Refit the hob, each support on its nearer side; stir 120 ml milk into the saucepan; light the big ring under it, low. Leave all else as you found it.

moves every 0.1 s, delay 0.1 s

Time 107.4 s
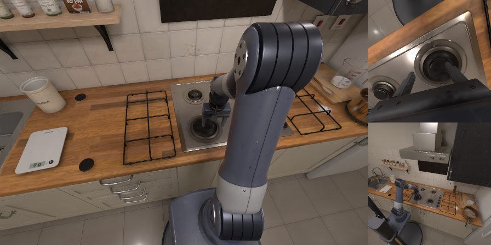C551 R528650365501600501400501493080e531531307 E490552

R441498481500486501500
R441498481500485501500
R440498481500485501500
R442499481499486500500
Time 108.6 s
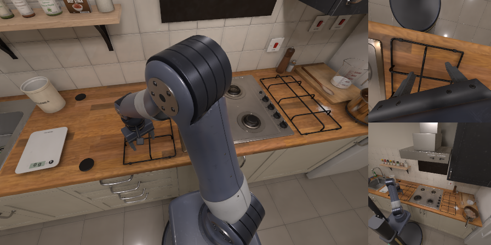C551 R450649339501600501426501433080e498535299 E490552

R442501481499485501500
R442501481499486500500
R443502482500486500500
R442502481500485501500
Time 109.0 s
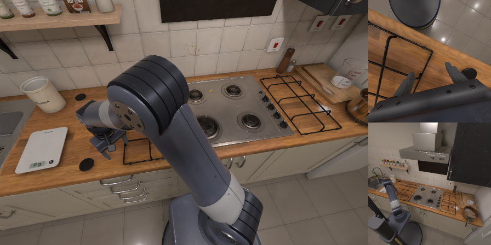C551 R424649331501600501443501418080e484542297 E490552

R443503481500486501500
R447503482500487501500
R454503484500488501500
R466501488500491501500
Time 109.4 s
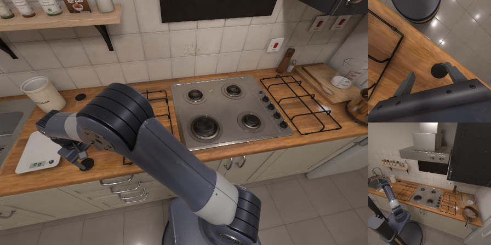C551 R401651323501600501461501408080e470553295 E490552

R477501492500494501500
R489500496
hold
hold
